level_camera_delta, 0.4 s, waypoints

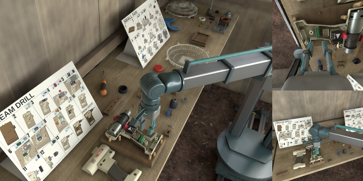R 83 809 666, 0 100 0, -82 0 57, 27. Base. Camera 920, 3 67 74, 100 -5 0

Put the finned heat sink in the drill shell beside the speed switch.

R580504605501561500509 B500500500
